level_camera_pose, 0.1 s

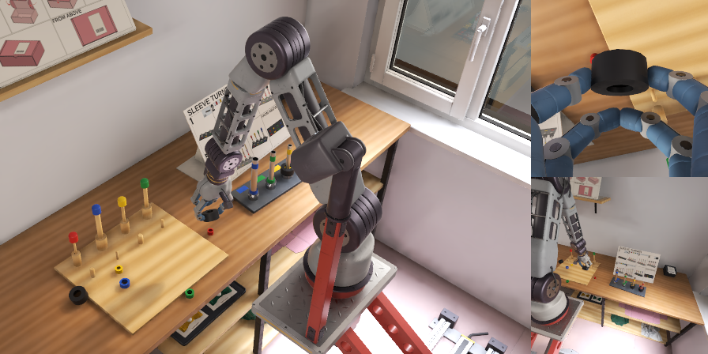R -87 1248 1294, -17 97 18, -84 -4 -54, 40, tips 18 -27 146, 18 29 146, -18 5 140, -18 -5 140. Base. Camera 1425, 4 65 76, 100 -6 0
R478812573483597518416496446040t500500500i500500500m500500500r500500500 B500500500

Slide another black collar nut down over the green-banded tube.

R481810578481596518417494445025t500533486i500454477m500482489r500519489
